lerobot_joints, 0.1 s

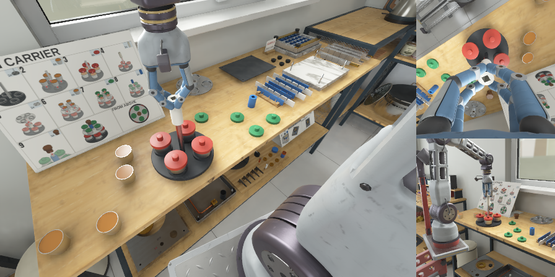R joints -16 -4 121 -1 63 -62, 658 94 213, 1 -2 -100, 21 98 -2, 0, tips 19 -5 146, 18 8 146, -18 12 146, -18 -10 146. Torso joints 352. Base. Camera 304 159 462, 62 -26 -74, -39 -92 0
{"j1.pos": -15.6, "j2.pos": -3.7, "j3.pos": 120.6, "j4.pos": -1.4, "j5.pos": 62.7, "j6.pos": -61.9, "grip.pos": 0, "thumb_x.pos": 18.8, "thumb_y.pos": -4.6, "thumb_z.pos": 146.1, "index_x.pos": 18.4, "index_y.pos": 7.8, "index_z.pos": 146.2, "middle_x.pos": -18.4, "middle_y.pos": 11.7, "middle_z.pos": 146.2, "ring_x.pos": -18.4, "ring_y.pos": -10.5, "ring_z.pos": 146.2, "t1.pos": 352.0, "forward.pos": 0.0, "left.pos": 0.0, "turn_left.pos": 0.0}

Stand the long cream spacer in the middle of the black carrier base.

{"j1.pos": -15.6, "j2.pos": -1.6, "j3.pos": 124.5, "j4.pos": -1.5, "j5.pos": 56.6, "j6.pos": -61.7, "grip.pos": 0, "thumb_x.pos": 18.0, "thumb_y.pos": 3.9, "thumb_z.pos": 142.3, "index_x.pos": 18.4, "index_y.pos": -4.7, "index_z.pos": 140.3, "middle_x.pos": -18.4, "middle_y.pos": -1.0, "middle_z.pos": 141.1, "ring_x.pos": -18.4, "ring_y.pos": 1.5, "ring_z.pos": 141.0, "t1.pos": 351.9, "forward.pos": 0.1, "left.pos": -0.3, "turn_left.pos": 0.0}
